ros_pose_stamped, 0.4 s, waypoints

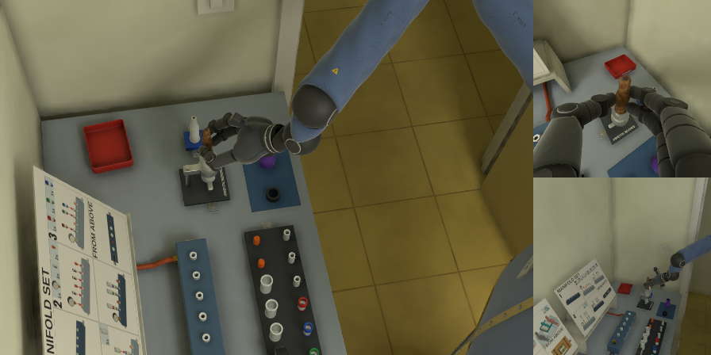R 850 -101 994, 77 7 -63, 10 -100 1, 15, tips 0 -20 176, 15 17 178, -15 18 178. Base. Camera 364 720 2558, 19 -45 -87, -88 -47 5
pose: {position: {x: 0.8501, y: -0.1007, z: 0.9937}, orientation: {x: -0.903, y: -0.045, z: -0.427, w: 0.018}}
gripper: {position: 0.0148}
thumb: {thumb_x: 0.0000, thumb_y: -0.0199, thumb_z: 0.1760}
index: {index_x: 0.0152, index_y: 0.0169, index_z: 0.1783}
middle: {middle_x: -0.0152, middle_y: 0.0179, middle_z: 0.1777}
base: {forward: 0.0000, left: 0.0000, turn_left: 0.000}

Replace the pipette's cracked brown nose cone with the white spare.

pose: {position: {x: 0.8523, y: -0.1008, z: 1.0586}, orientation: {x: -0.903, y: -0.033, z: -0.427, w: 0.024}}
gripper: {position: 0.0004}
thumb: {thumb_x: 0.0000, thumb_y: -0.0097, thumb_z: 0.1721}
index: {index_x: 0.0152, index_y: 0.0069, index_z: 0.1743}
middle: {middle_x: -0.0152, middle_y: 0.0100, middle_z: 0.1748}
